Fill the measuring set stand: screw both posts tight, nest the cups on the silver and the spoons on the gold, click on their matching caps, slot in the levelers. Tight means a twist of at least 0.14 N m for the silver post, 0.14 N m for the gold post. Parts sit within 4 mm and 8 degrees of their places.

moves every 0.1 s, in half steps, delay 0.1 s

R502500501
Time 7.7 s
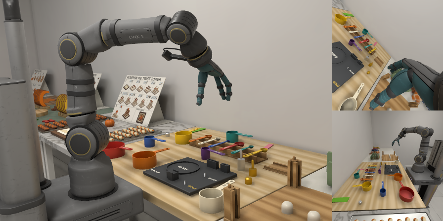C511 R528538476500600500579500562081t513490603i518589604m503589605e438499488

R502494501
R502482501e500482500
R502466501e500464500
R503450500e500450500
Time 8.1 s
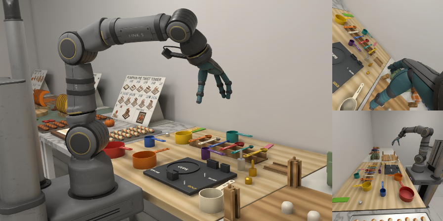C511 R528535476500600500579500562081t513490603i518589604m503589605e438496488

R503438500e503448500
R502440501e501450498
R500446500e500452500
R500452500e500452500
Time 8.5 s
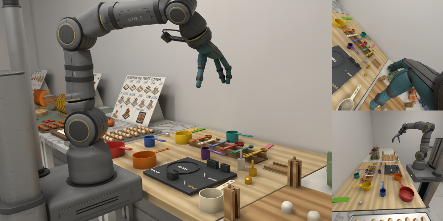C511 R528524476500600500579500562081t513490603i518589604m503589605e438487488

R502452501e500452500
R502458501e500452500
R502470501e499456502
hold
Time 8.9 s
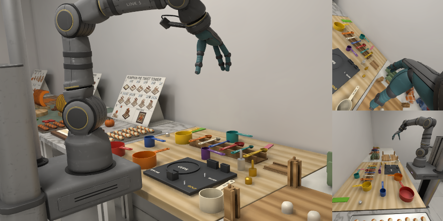C511 R528516476500600500579500562081t513490603i518589604m503589605e438478488

hold
hold
hold
hold
R511518516499492502500t500502501i500498501m500498500
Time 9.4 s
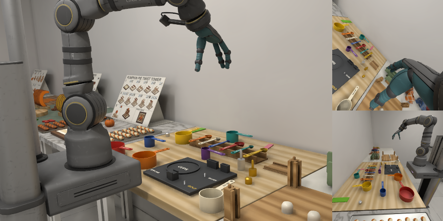C511 R528516476500600500579500562081t513490603i518589604m503589605e438477489

R522538534498480503500t500507501i500493501m500492500
R533560556496466505500t500511501i500489501m500488500
R539574568494454505500t500512500i500488500m500488500
R543590581492442507500t500512500i500489500m500488500
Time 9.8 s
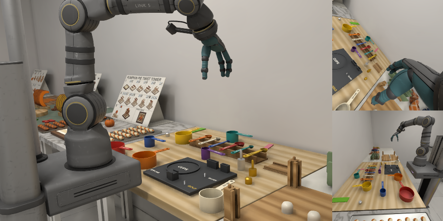C511 R532525484498600497566503575065t513500605i518578606m503578605e444477488

R547600587491430505500t500512500i500489500m500488500
R549606591491424505500t500503500i500497500m500495500
R547608589489420504500t500513499i500493499m500497499
R544610590488418503500t500502500i500498500m500498500
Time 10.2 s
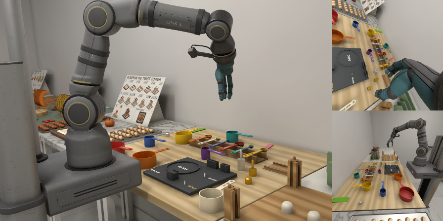C511 R541544500497599490525511596046t513510604i518569605m503569605e462482488

R544612587487418500500t500504500i500495500m500495500
R544612587487422497500t501512498i500491499m500494499
R544612584488426496500t500501500i500498500m500499500
R540610582489432494500t500508499i500495499m500497500
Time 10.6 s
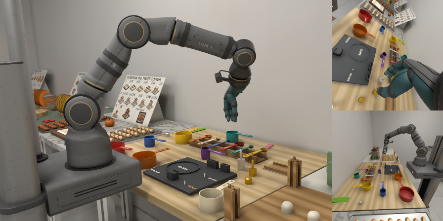C511 R549565516504598481475519595030t513520604i518561605m504564604e482494493

R538606578491440495500t499495501i500503501m500500501
R533594566494452495500
R527580556495464496500m500501500
R519558540495476496500t500497500
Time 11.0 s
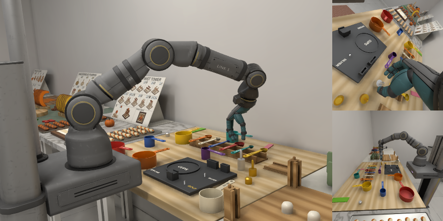C511 R555583529513597480445524580035t512516605i518563606m504564605e493510500

R514540528498484496500
R509522515
hold
hold
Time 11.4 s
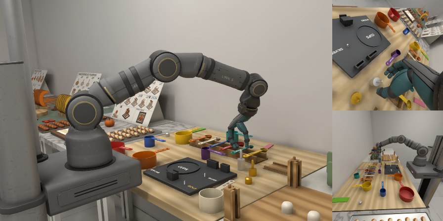C511 R557589532516597480440526576037t512514604i518564606m504564605e496516503

R500498500500500500500
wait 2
R498512499
R497524498
R497538498
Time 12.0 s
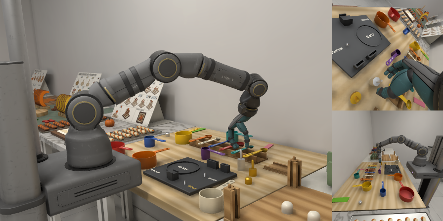C511 R557590532516597480440526576037t512514604i518564606m504564605e496516503

R498544499
R500546500
R500542500
R500534500
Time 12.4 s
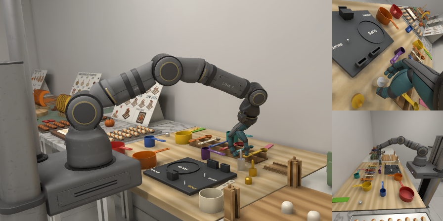C511 R557598532516597480440526576037t512514604i518564606m504564605e498520503

R498528499
R500520500
R500512500
hold
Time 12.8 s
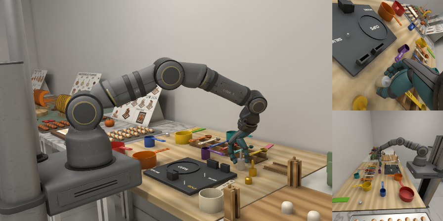C511 R557603532516597480440526576037t512514604i518564606m504564605e498522503

hold
Rt500503500i500496499m500498500
Rt500505500i500494499m500495500
Rt500505500i500494500
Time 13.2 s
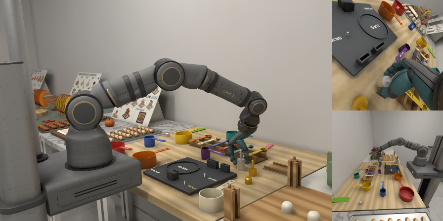C511 R557604532516597480440526576032t512516604i518560605m504562605e498522503

Rt500505500i500496500m500495500
Rt500504500i500496500m500495500
R500500500t500504500i500495500m500495500
Rt500499500i500500501m500495500
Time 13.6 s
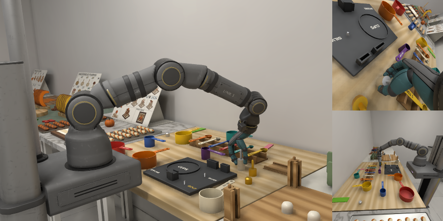C511 R557604532516597480440526576023t512521605i518556605m504556605e498522503

Rt500501500i500499500m499500500
Rt501506499i500497499m500500499
Rt501508498i500496498
Ri500497499m500499500
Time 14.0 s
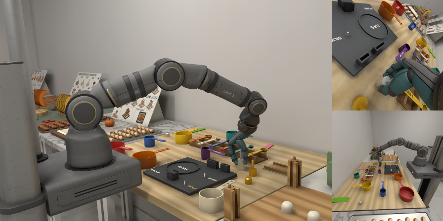C511 R557604532516597480440526576022t513521605i518555605m503556605e498522503

Ri500496499m500497500
Rt500506499
Ri499495499
hold
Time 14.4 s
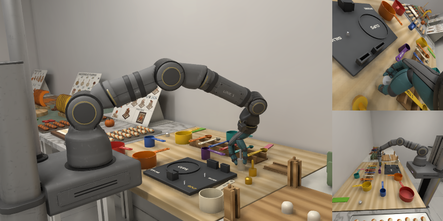C511 R557604532516597480440526576021t513522604i518555605m503555605e498522503

hold
R500492500t501507499
R500482500
R500466500i500495499
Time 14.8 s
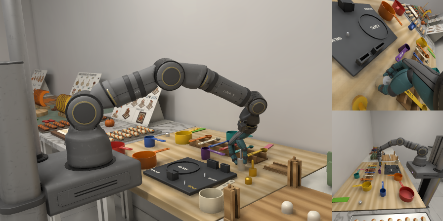C511 R557602532516597480440526576021t513522604i517555605m503555605e498521503

R500456500m500497499
R500450500
R500452500t500508498
R500466500
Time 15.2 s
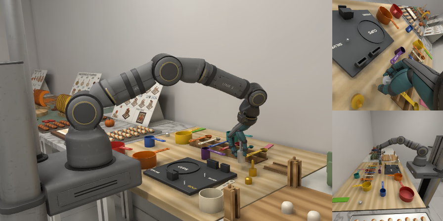C511 R557594532516597480440526576021t513522605i518555606m503555605e497517503

hold
Ri500494498
Rm501497498
hold
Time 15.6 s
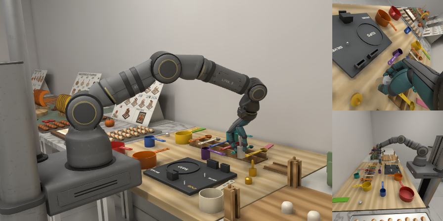C511 R557592532516597480440526576020t513522604i518555605m503555605e496516503

R500498500
R500488500
R500480500
R500482500
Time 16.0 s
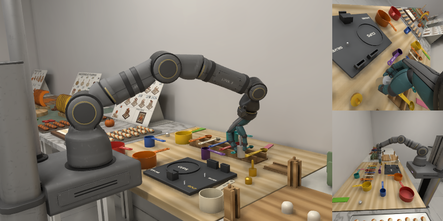C511 R557591532516597480440526576021t512522604i518555605m504555605e496516503

hold
R500496500
hold
hold
B499501500
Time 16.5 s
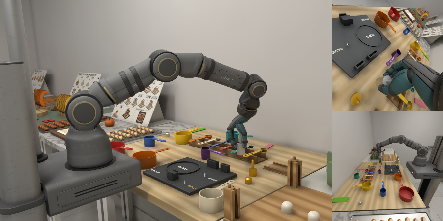C511 R557590532516597480440526576021t512522604i518555605m504555605e496515503

B492505500
R498498499 B479512500
B467519500
B462523500
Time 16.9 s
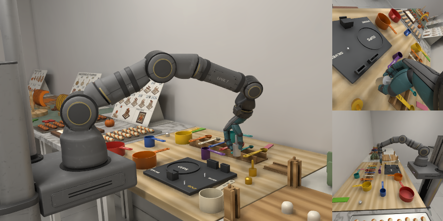C511 R548590531516597480440525576021t512522604i518555605m504555605e486515501

B465521499
B476515499
B490507500
hold
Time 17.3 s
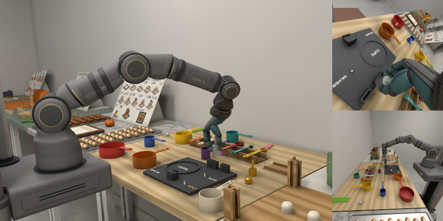C511 R534589529516597480440526576021t512522604i518555605m504555605e474515500

hold
hold
hold
hold
